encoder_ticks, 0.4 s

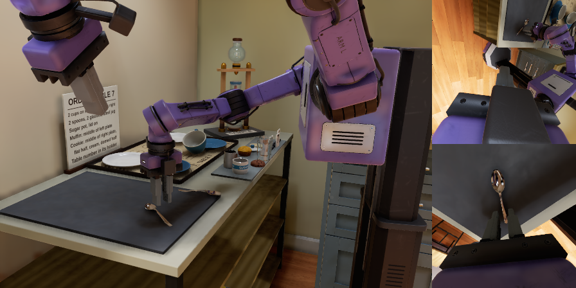R joints 66 -5 103 69 -79 -116 -27, 473 114 66, 0 0 -100, -70 -71 0, 20. L joints 161 46 -5 66 32 -124 10, 457 481 368, -7 -53 -85, -22 -82 53, 0. Torso joints 738. Base. Camera 201 1000 464, 15 -95 -26, -99 -16 2
2796,1989,3222,2830,1144,728,1742,20,3876,2571,1992,2799,2407,635,2164,0,738,0,0,2048

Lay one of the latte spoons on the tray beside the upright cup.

2755,1978,3206,2785,1076,792,1694,20,3877,2571,1991,2799,2408,633,2166,0,737,0,0,2048
